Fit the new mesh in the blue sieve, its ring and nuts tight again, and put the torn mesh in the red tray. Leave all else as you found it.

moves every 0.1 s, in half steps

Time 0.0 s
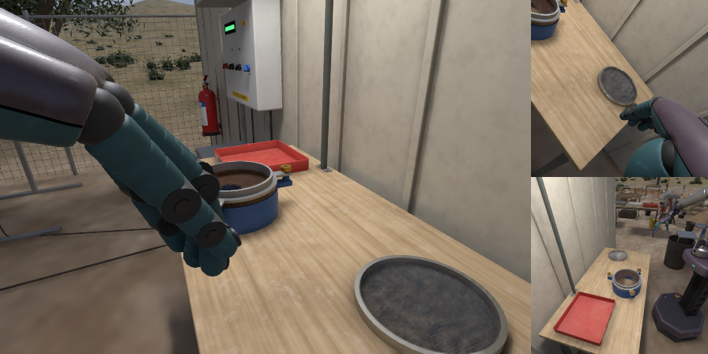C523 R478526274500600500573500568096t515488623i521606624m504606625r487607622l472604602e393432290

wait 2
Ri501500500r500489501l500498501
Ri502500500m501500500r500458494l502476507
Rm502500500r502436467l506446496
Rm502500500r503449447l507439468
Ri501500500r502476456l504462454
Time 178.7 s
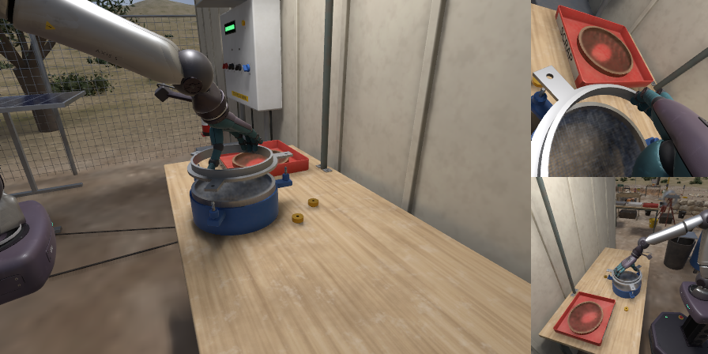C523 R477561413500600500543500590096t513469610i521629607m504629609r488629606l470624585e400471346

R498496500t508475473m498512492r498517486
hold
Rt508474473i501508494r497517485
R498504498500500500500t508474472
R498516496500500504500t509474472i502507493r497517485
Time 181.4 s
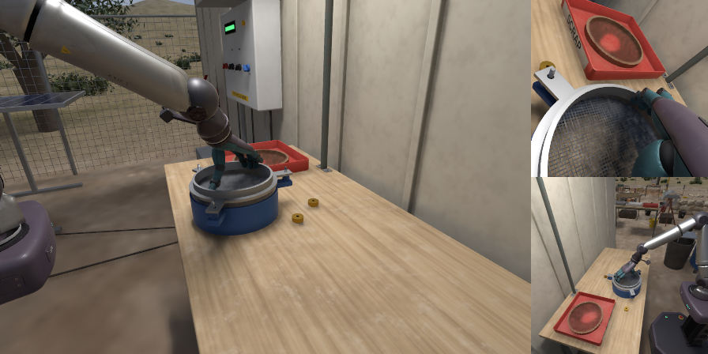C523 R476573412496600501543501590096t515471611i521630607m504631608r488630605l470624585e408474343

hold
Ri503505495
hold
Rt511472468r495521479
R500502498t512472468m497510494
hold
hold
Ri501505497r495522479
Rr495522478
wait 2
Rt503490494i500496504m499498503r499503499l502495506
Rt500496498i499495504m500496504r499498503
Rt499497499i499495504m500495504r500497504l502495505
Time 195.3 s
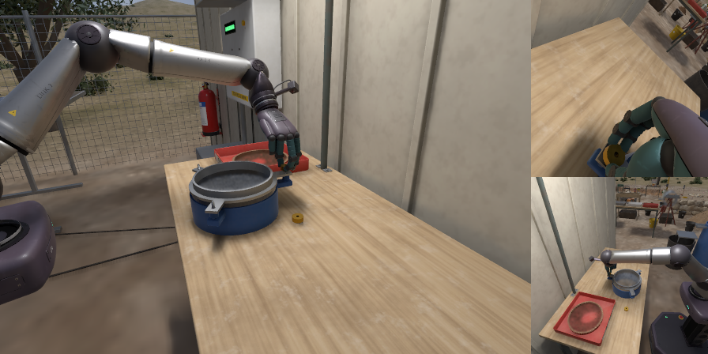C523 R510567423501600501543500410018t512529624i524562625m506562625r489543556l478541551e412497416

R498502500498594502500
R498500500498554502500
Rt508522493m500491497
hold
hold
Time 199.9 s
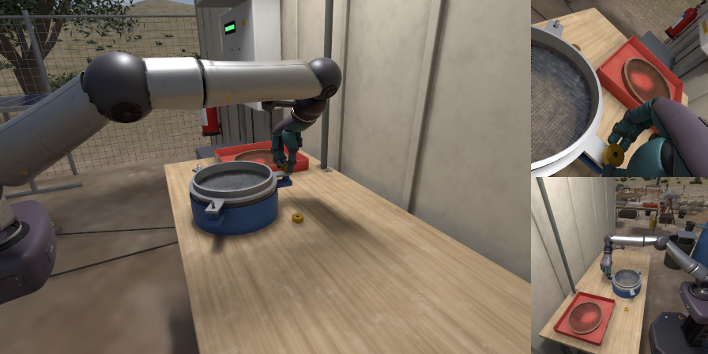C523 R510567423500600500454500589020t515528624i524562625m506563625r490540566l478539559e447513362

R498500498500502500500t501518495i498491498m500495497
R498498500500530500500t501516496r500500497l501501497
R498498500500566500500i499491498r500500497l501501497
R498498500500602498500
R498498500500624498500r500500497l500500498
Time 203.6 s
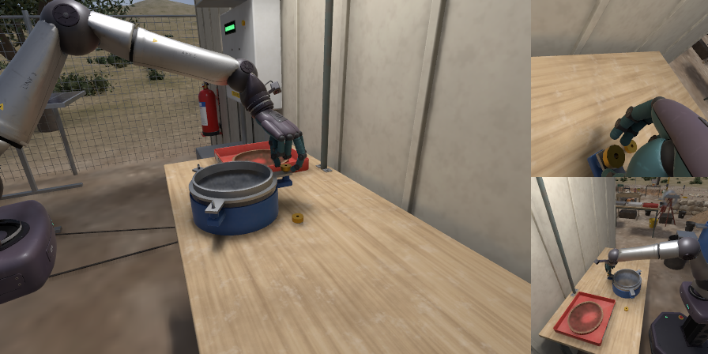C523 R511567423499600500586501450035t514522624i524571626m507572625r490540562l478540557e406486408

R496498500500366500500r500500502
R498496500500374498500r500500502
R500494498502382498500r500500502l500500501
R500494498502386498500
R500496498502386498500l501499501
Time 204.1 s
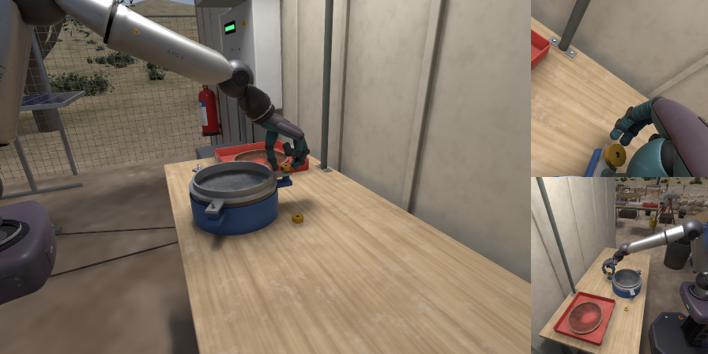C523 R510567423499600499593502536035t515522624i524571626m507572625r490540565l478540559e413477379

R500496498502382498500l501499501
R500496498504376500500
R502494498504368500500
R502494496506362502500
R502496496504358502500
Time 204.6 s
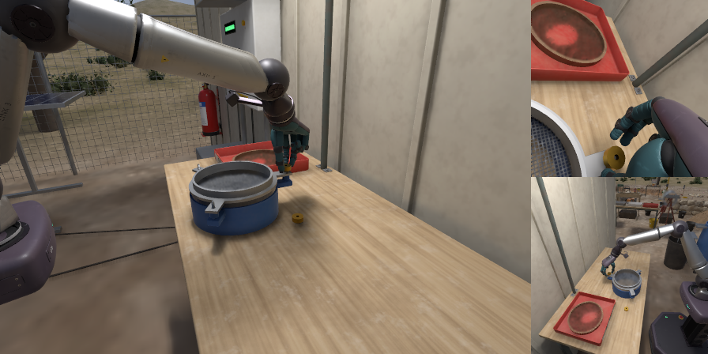C523 R510567424500600498531502595035t515522624i524571626m507572625r490540566l479539560e431490355

R500500494504364502500
R498502494504376502500
R496504494502410502500
R496502496
R496500496500480502500
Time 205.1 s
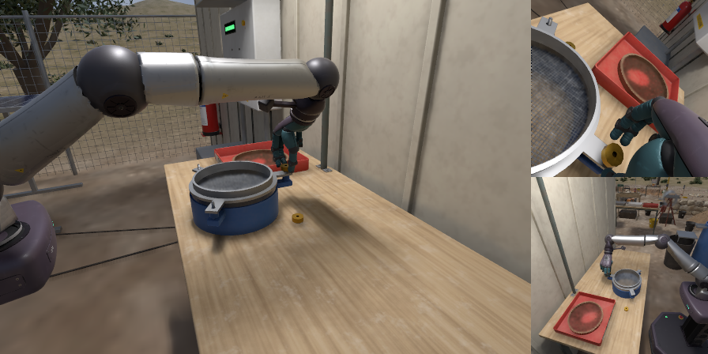C523 R511567423501600500456500590034t515522624i524571626m507572625r490540566l479539560e447511361

hold
hold
hold
Rt500504500i500494499m500496500
hold
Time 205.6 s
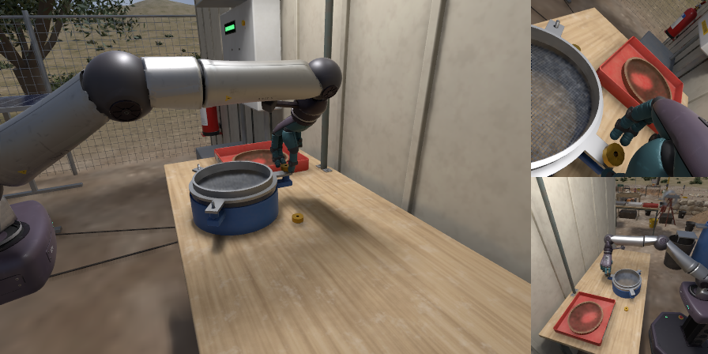C523 R510567423500600500454500589033t515523624i524570625m507571625r490540566l479539560e447512362

Rt500504500i500495500m500496500
Rt500504500i500496500m500496500
Rm500496500
Rt500499500i500495500m500496500
Ri500501500m500496500
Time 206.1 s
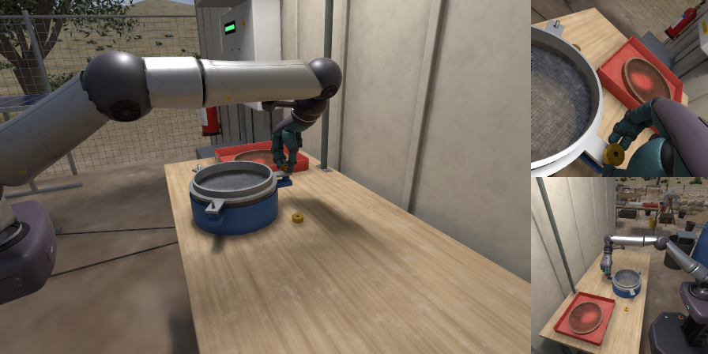C523 R510567423500600500454500589023t515526624i524563626m507564625r490540566l479539560e447512362

Ri500501500m500496500
Rm500495500
Rt500507499i499496499m500498499
Rt501513497i499492498m499496497r500500497l500500497
Rt501510498i499494499m499497498l501500497
R498498500500514500500t501510498i499494499m499495498r500500497
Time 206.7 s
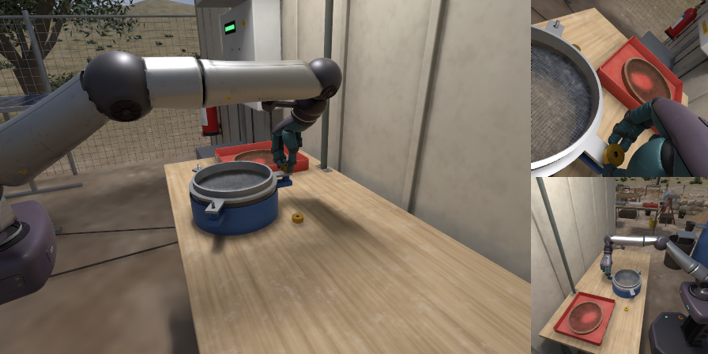C523 R510567423500600500454500589020t515528624i524562625m506562625r490540564l479539557e447512362

R500498500500546498500t501512497i499493498m500494498r500500497l501501497
R500498500500584498500t501513497
R498498500500616498500t501514496r500500497
R498498500500632500500r500500497l500500498
R498500500500640500500l500500498
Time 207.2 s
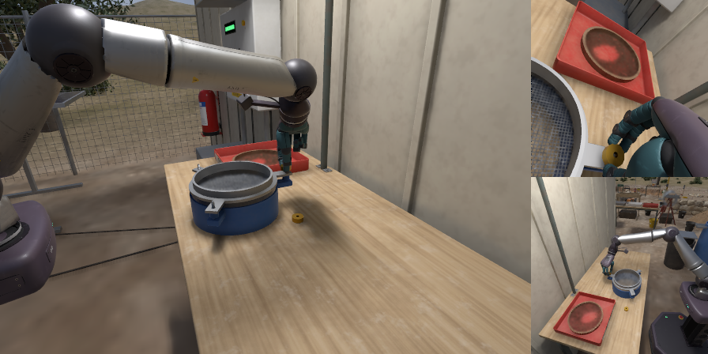C523 R510567423500600499509501600019t515527624i524561625m506562625r491540560l479540554e437496354

R498500500500638498500t502515496m500494498r499501498l500500498
R498500500500630498500t502517495i499492498m500493497r499501498l500501498
R498500500500622496500t503519494m500492496
R498500500500614498500t504520494i498491497m499491496r500501499l500501499
R498500500500610498500r500502499
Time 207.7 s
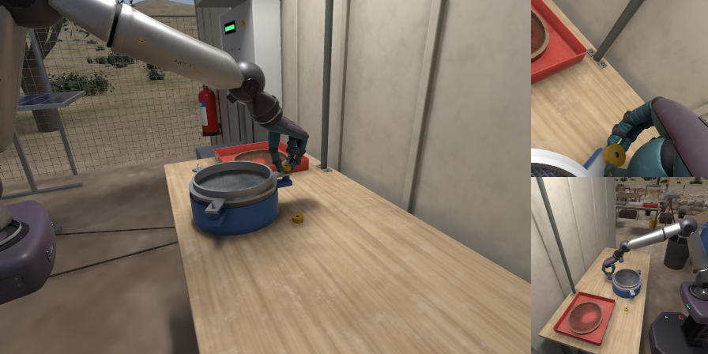C523 R510568423499600500585501553018t513528624i524561625m507562624r490541557l479541551e417478371

R498500500500608498500
R498500500498614498500
R500498500496622498500
R500498502496630498500
R500498502496636498500
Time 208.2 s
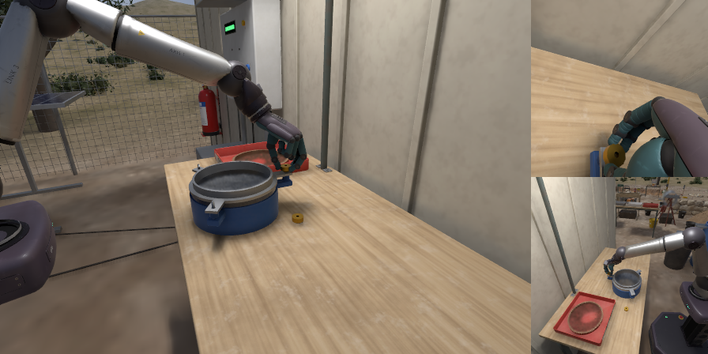C523 R510568423499600502596501473018t514528624i523561625m506562624r490542556l478541551e405482402

R500498502496640498500e531600608
R500498502496642500500
R498498502496634500500
R498498502498622502500
R496498504498584502500
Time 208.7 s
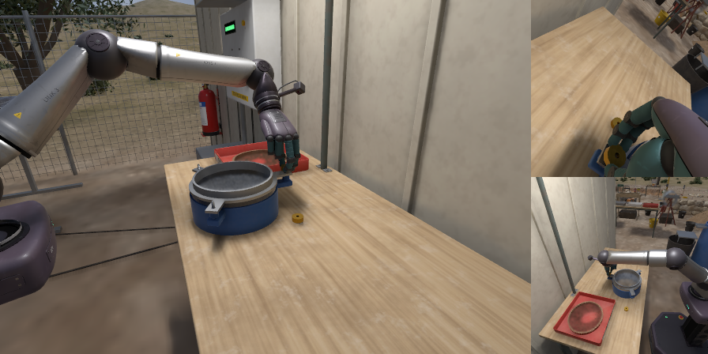C523 R511567423501600501532500405018t513528624i523561625m506562625r490542556l478541551e416503418

R496498504498546502500
hold
hold
R498498502
hold
Rt503511497i499494498m500495498
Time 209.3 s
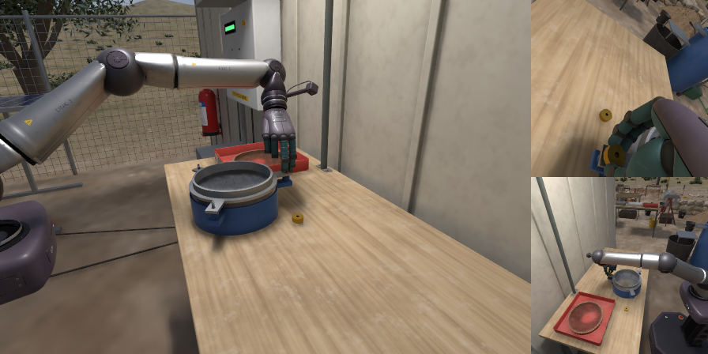C523 R511567423500600500512500401019t514528624i523562625m506563625r490542556l478541551e422509418

Rt500501500i500499500m500499500
R498498502500496500500t500498500i500502500m500502500
Rt500496500i500504500m500504500
R498498502500478500500t500493500i500508500m500507500r500499502l500499501
R498498500500446502500t501495500i500508500m500507500r500500504
R498496498500412500500m500504500r500499503l500498505
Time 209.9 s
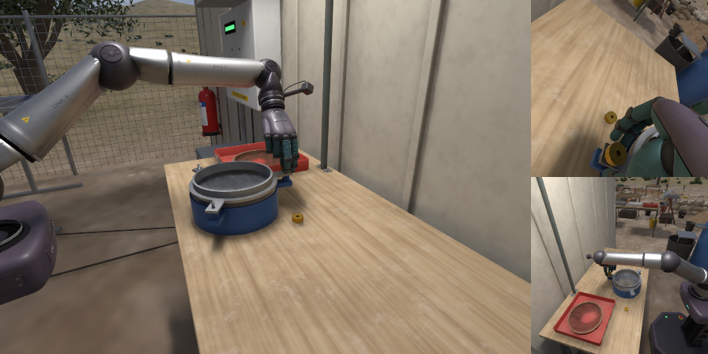C523 R511567423500600500529500404034t514522624i523571625m506571625r490542559l478540552e419506418

R498496496500384500500t501500500i500502500r500499506
R498496498500368500500
R498496498500360500500r500499504l501500502
R496496500500360500500r500500502l501500502
R496498498500364500500r500500502
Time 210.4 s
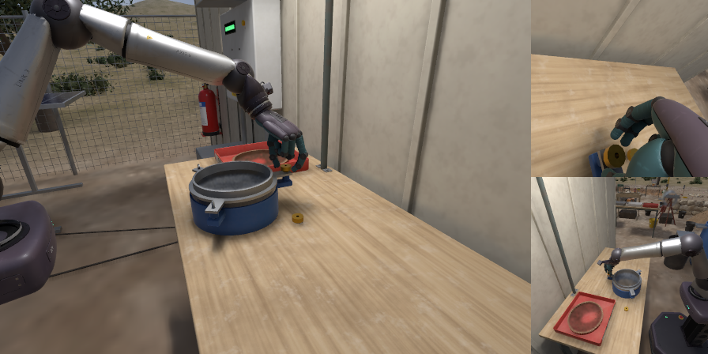C523 R510567423499600500594501466034t515522624i523572625m506572625r490540565l479539558e405485407

R498498498502370500500l500500502
R500496498502378498500m501500500l500500502
R500494498502386498500
R500494498502390498500
R500496498502388498500
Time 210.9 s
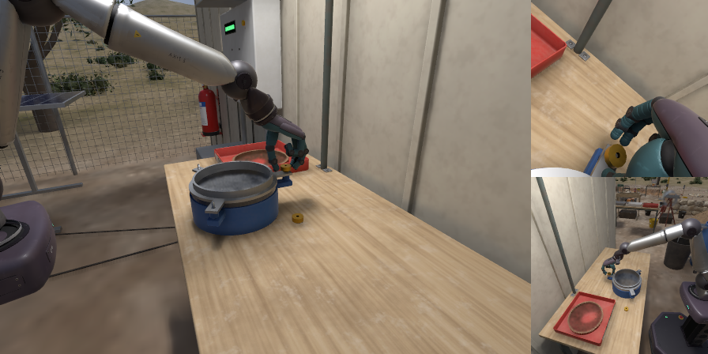C523 R510567423499600498588502548034t515522624i523572625m507572625r490540566l479539560e414477378

R500496498504382500500
R502494498504374500500
R502494498506366500500
R502494496506360500500
R500498494506360500500
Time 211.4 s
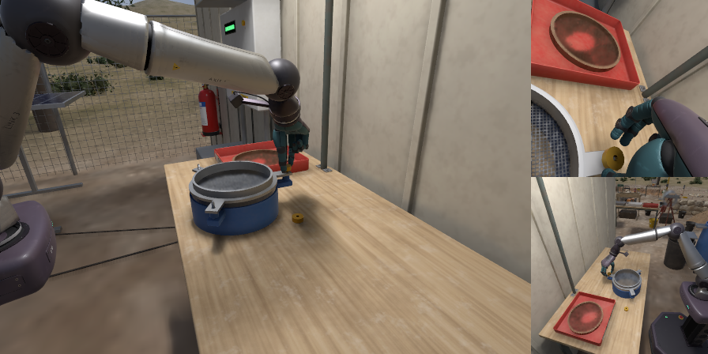C523 R510567424500600499515501599034t515522624i523572625m507572625r490540566l479539560e433491355

R500500494504368502500
R498502494502386502500
R498502496500422502500
hold
R496500496
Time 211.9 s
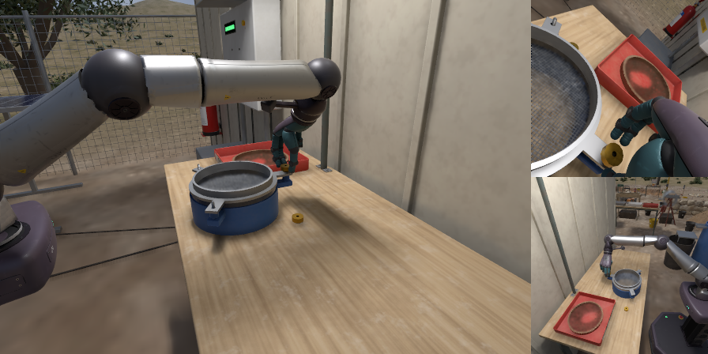C523 R511567423501600500454500589034t515522624i523572625m507572625r490540566l479539560e447511362

hold
hold
Ri500499500m500499500
Rt500504500i500495500m500495500
hold
Ri500495500m500495500
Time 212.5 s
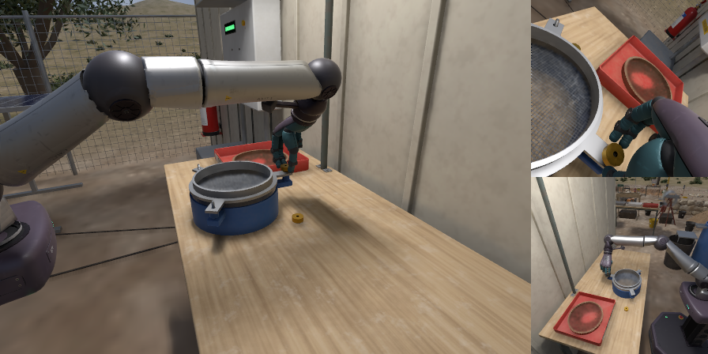C523 R510568423500600500454500589027t515525624i523567625m507567625r490540566l479539560e447512363

Rt500503500i500495500m500495500
Rt500503500i500495500m500495500
Ri500495500m500495500
Rt500499500i500499500m500495500
Rt500501500i500498500m500499500
Rt501510498i499495498m499496498r500500499l500500499
Rt502518495i499491497m499494496r500500497l501500497
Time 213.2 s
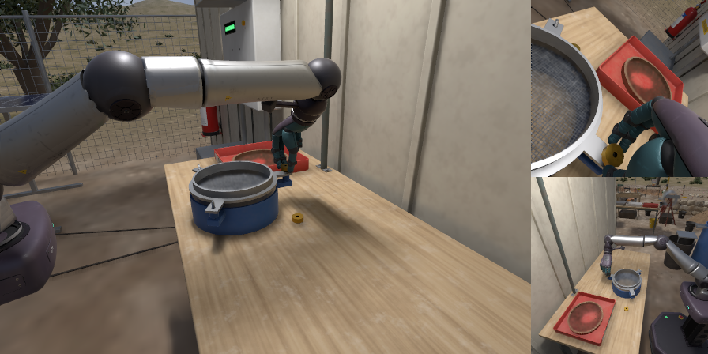C523 R510567423500600500454500589020t515527624i524563626m507561626r490540566l479539560e447512363

Rt502515496i499492497
Rt502515496i499491497m500493497r500500497
R498498500500522500500r500500497l501500497
R498498500500558500500t502515496
R498496500500596500500t502516496r500500497
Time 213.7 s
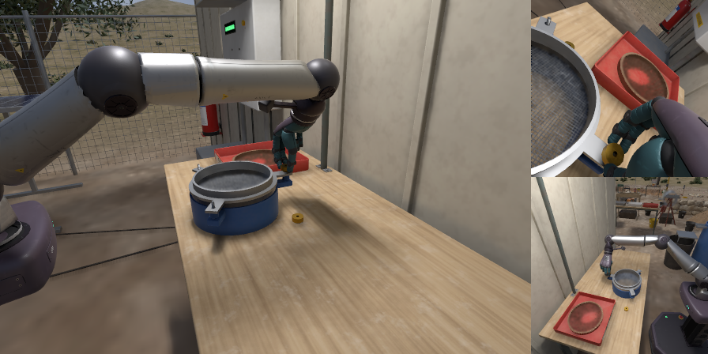C523 R511568423500600499463501593018t515528624i524562625m506560625r490540561l480539555e445509360

R498496500500622498500i498491498r500500497l500500498
R496498500500634498500t502518494i498490497m499493497l500500498
R496498500500640498500t503521494i498489497m499492497r500501498
R496500500502636498500t504522493l500501499
R498500500502628498500r499501499l500501499
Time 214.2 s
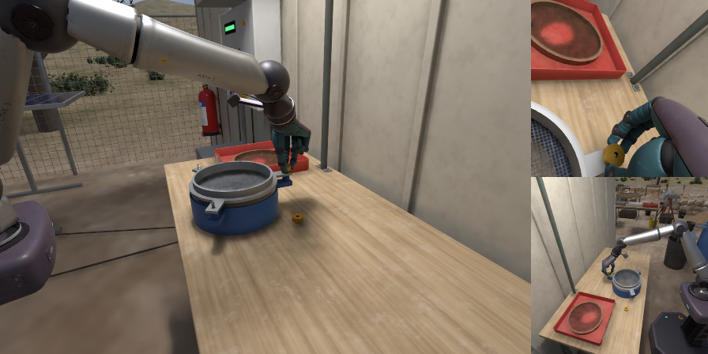C523 R511568423499600499552502585017t512528624i524561625m506560625r491541558l479539553e427485358

R498500500500620498500r499501499
R496498500500612498500
R496498502500608498500t506521493i498489496r500501499l500501499
R498498502500610498500
R498498502498618498500
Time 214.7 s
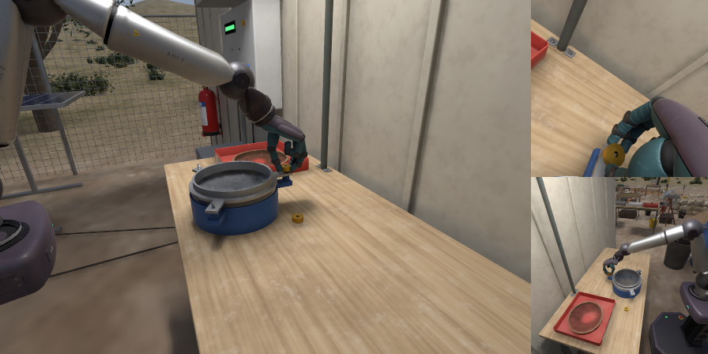C523 R511568422499600501598501520017t513529624i524562625m506560625r490542557l478541551e410477385

R498496504496626498500t506521493m500491496r500501499
R498496504496634498500
R500496504496638498500
R500496504496640498500
R500496506496640498500
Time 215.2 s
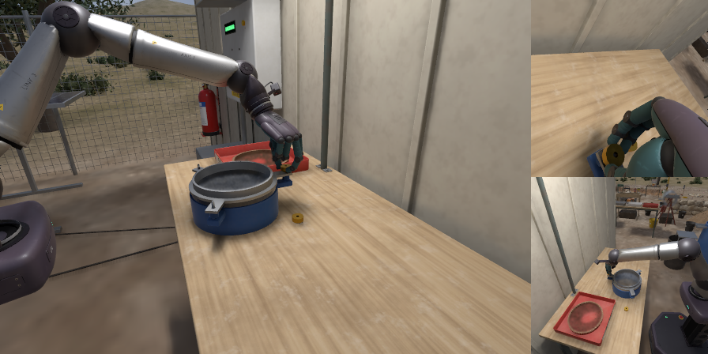C523 R510568422500600501574501433017t513528624i524561625m506560625r490542556l478541551e407491413

R500496506498632500500
R500496504498612500500t507521493l500501500
R498496504498572500500
Rt509521493i497489496
R500496504500512500500
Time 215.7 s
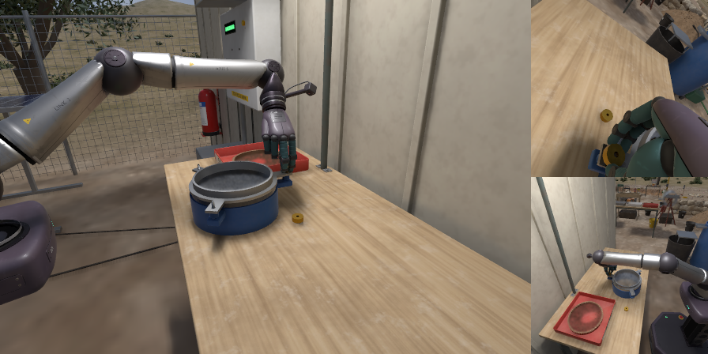C523 R510568423500600500513499401017t513529624i524562625m506561625r490543556l478542551e421509419

hold
hold
R502496504500498500500t506519494m500491496
R502496504500496500500t503508498i500495499m500496499
R502496504500494500500t500499500i500501500m500501500
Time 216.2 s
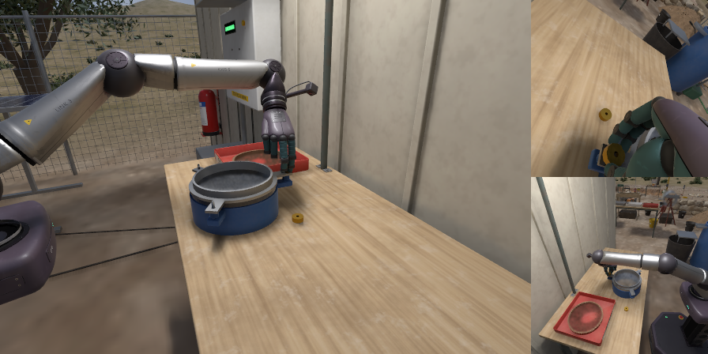C523 R510568423500600500511500401018t514529624i523563626m506561625r490543556l478542551e421510419

R502496502500488500500t500497500i500503500m500503500
R502496502500460500500t500496500i499504500m500504500
R500496502500424500500t501493500i500508499m500509499r500498502l500499501
R496494502500392500500m500509499r500498506l501498505e417396478
R494494500500372500500t501498501i501504500r500500505l500499503
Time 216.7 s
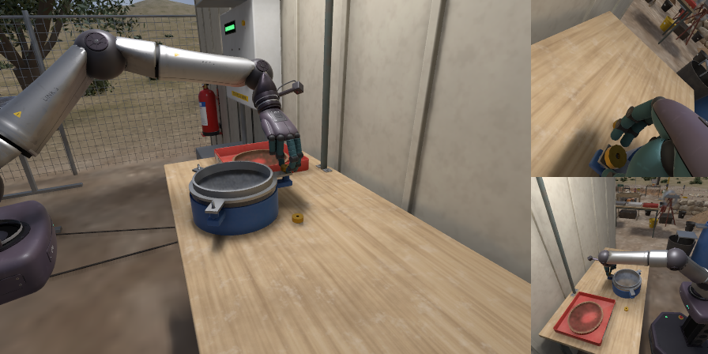C523 R511567423500600500552500415035t514521624i523571625m506572625r490541560l478540554e413500418

R496496500500362500500m501501500r500499503l501498505
R496498500500358500500t501501500r500500502l500499504
R496498500500360500500r500500502
R496496500500366500500r500500502l500500502
R498496500500374498500r500500502
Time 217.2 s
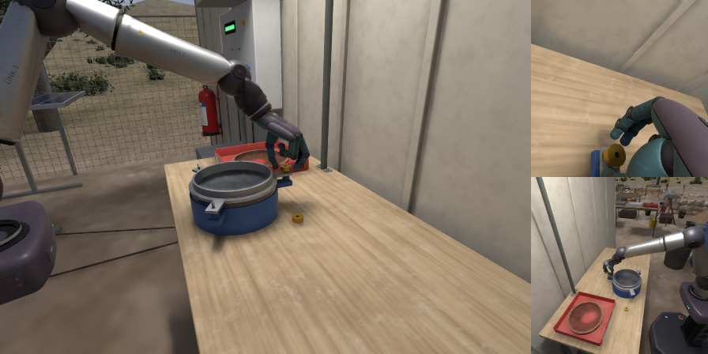C523 R510567423498600500600502495034t515522624i524572626m507572625r490541563l478539558e406480398

R500494500500384498500r500500502l501500501
R500494498500390498500r500500502
R500494498502388498500
R500496498502384498500
R500496498504376500500r500500501
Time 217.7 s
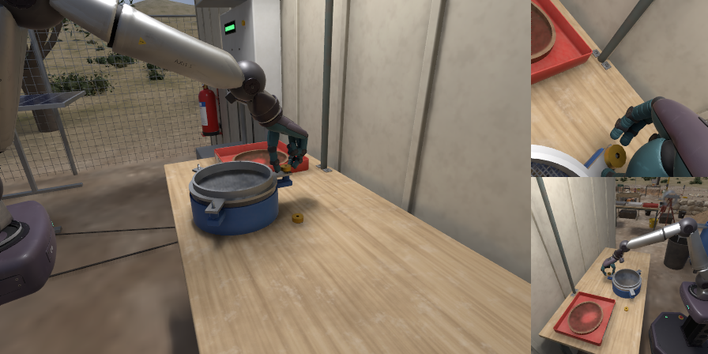C523 R510567423500600498572502569034t515522624i524572626m507572625r490541565l479539559e419479369

R502494498504368500500
R502496498506362500500
R502496496504358500500
R500500494504364502500
R498500494502374502500
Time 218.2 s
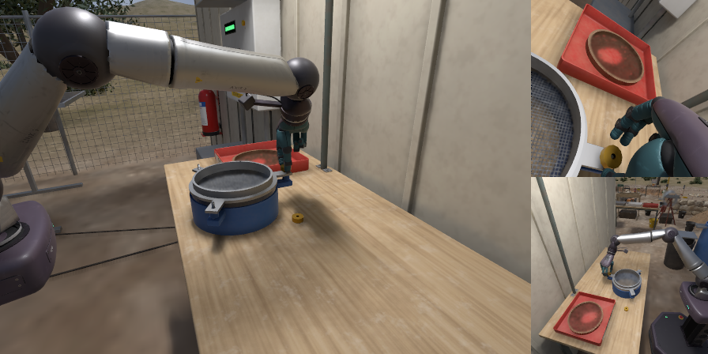C523 R511567424501600499484501599035t515522624i524572626m507572625r490541566l479539559e439499356

R496502496502406502500
R496502496
R496500496500478502500
hold
hold
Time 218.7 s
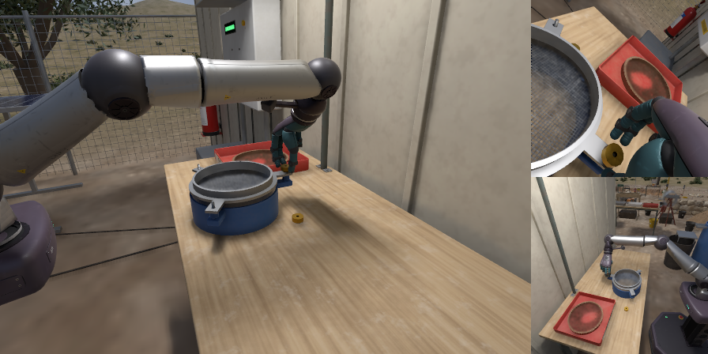C523 R510567423500600500454500589035t515522624i524572626m507572625r490541566l479539559e447512363

hold
Rt500504501i500494500m500496501
hold
Rt500504500i500494500m500495500
Rt500506500i500494500m500494500
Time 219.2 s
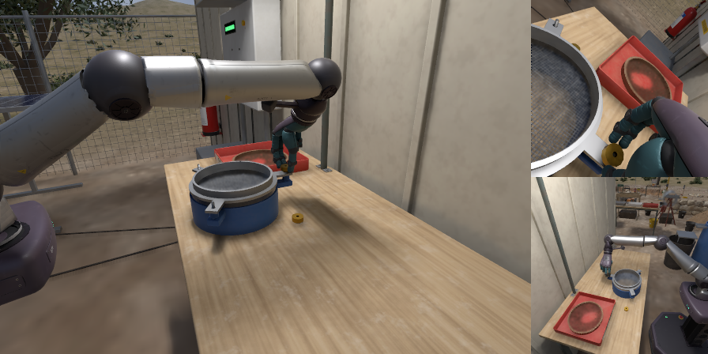C523 R510567423500600500454500589026t515526625i524566626m507568626r490541566l479539559e447512363

Rt500506500i500494500m500494500
Rt500501500i500494500m500495500
Rt500500499i500499499
Rt500510497i499495498m499497498r500500499
Rt501519495i498492497m499494497r500500497l500500498
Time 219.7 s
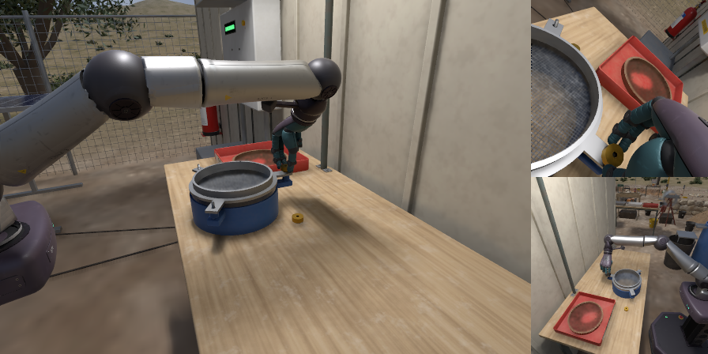C523 R510567423500600500454500589020t515528624i524563626m506563625r490541566l479539559e447512363

Rt502526492i498488496m499491495
R498498500500510500500t502524492m500490496r500500497l501500497
R498498500500542500500i498487496r500500497
R498498502500580500500t502522493i498488496m500491497l501501498
R498498502500612498500t501516495i498491497m500494498r500500497l500500498
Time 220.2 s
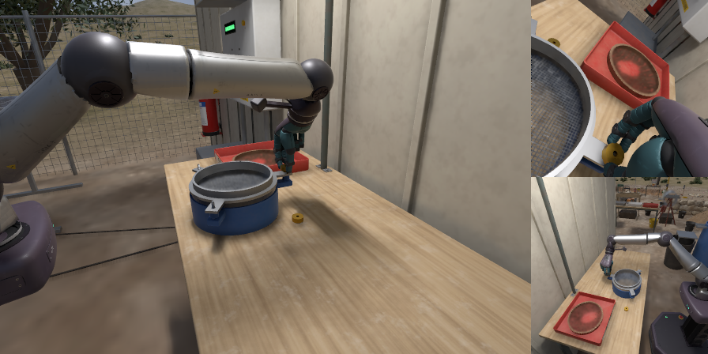C523 R511568423500600499479501598018t515529624i525562626m506562625r490540561l479540555e444506358

R498498502500630498500t502516495l500500498
R498498500500638498500t503517495r500500497l500500498
R498500500500640498500t504520494i498491497m499493497l500501498
R498500500502632498500t505523493i498490497r499501498l500501498
R498500500502624498500t505524492m499492496r499501498
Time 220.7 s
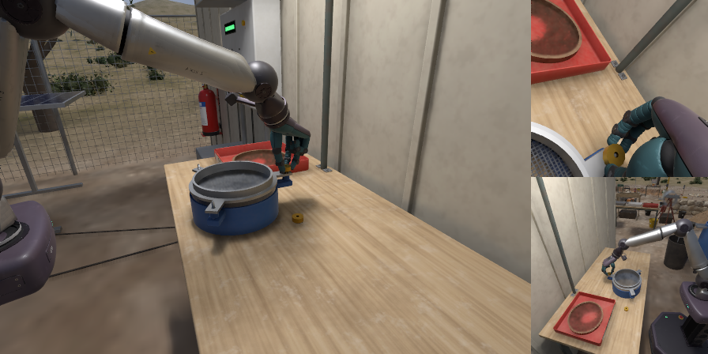C523 R510568423499600499568501573017t513529624i525561625m506561625r490541558l479541552e424483361

R498500500500614498500i497489497m500492497l500501499
R498500502500610498500r500501499l500501499
R498500502498608498500
R498500502498614498500
R500498502496620498500t506523493i498488496r500502499
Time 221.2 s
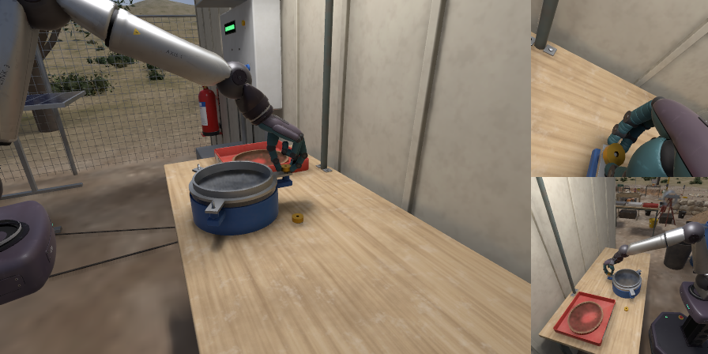C523 R510568423499600501600501502017t513530624i524562626m506562625r490542556l478542551e409478389

R500498502496630498500
R500498502496636498500
R500498504496640498500
R500498504496642498500
R500498504496634500500
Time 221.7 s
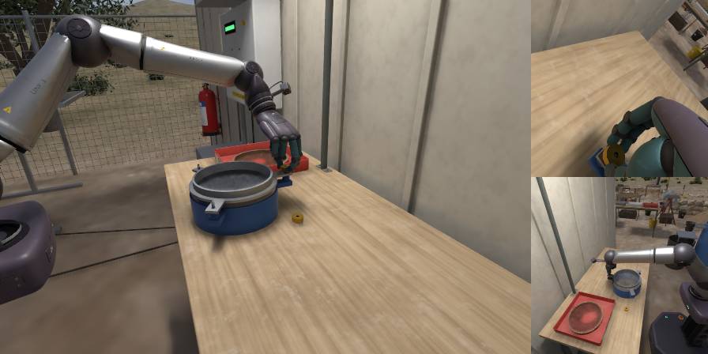C523 R510568423500600501557501418017t513529625i524561626m506562625r490543556l478542551e408494416

R500498504498624500500
R498498502498588502500
R498500502498550502500t508523493m500490496
hold
hold
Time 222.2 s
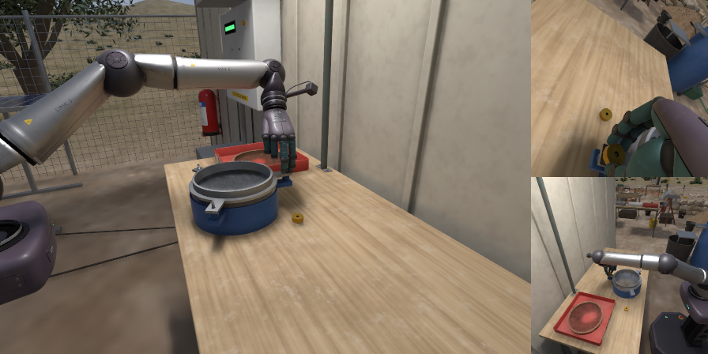C523 R510568423500600500512500401017t513530625i524562626m506562625r490543556l478542551e421510419

hold
Rt508522492i497487495
R500498502500498500500t505514496i498492497m500494497
Rt501502500i500499500m500499500
R500498502500496500500t500498500i500502500m500502500
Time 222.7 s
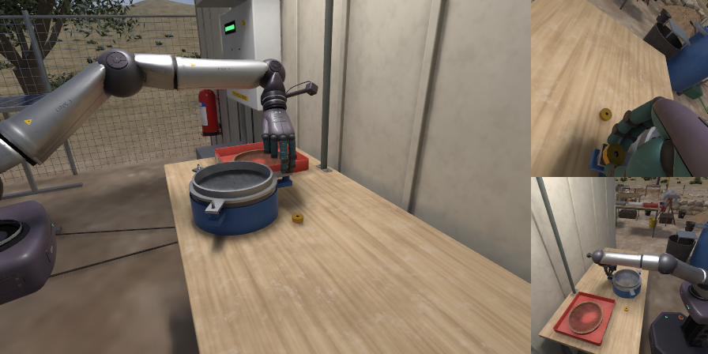C523 R510568423501600500511500401019t513529625i525563626m506563626r490543556l478542551e421510419

R500498502500494500500t500496500i500504500m500504500
R500500502500480502500t500493500i500509500m500508500r500499501l500499501
R500498502500450502500t501493500i500509500m500509500r500499502l500498504
R498496500500414500500t501496500i499505500m500506500r500498506l500499503
R496494498500386500500m500501500r500499504l501499506
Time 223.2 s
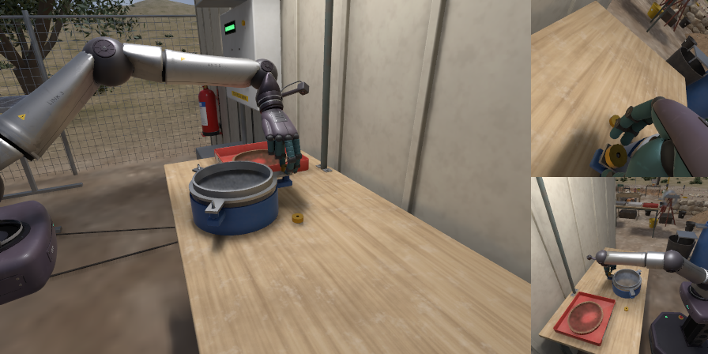C523 R511567423500600501541501409036t514522625i524572626m506573626r490541560l478540554e416504419

R496496498500368500500t501501500r500498507l501499504
R496496498498360500500l501499504
R496498500500358500500l500500502
R496498500500362498500r500500502
R498496500500368498500l500500501
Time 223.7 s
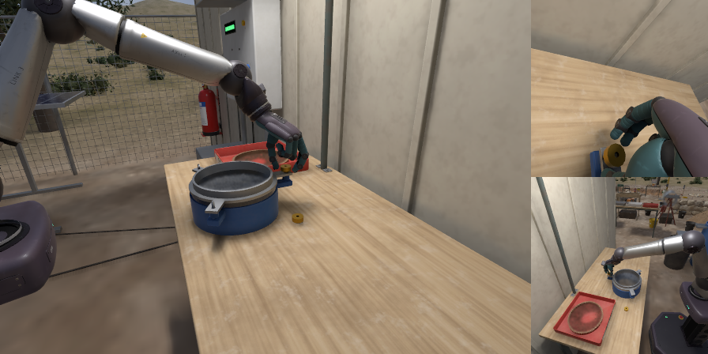C523 R510568423498600500598501483034t515522625i524572626m506572626r490540566l479539559e405482403

R498496500500378498500
R500494500502386498500
R500494498502390498500
R500494498502388498500
R502494498502384498500
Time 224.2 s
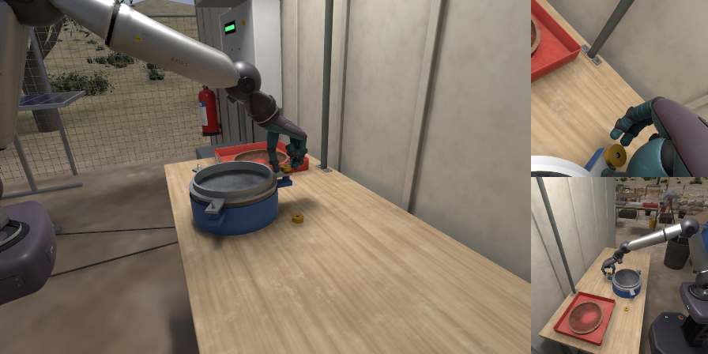C523 R510568423499600498580502560034t515522625i524572626m506572626r490540566l479539560e416478374

R502494498504374500500e601570367
R502494498504366500500
R502496496504360500500
R502498494504360500500
R500500494504366502500
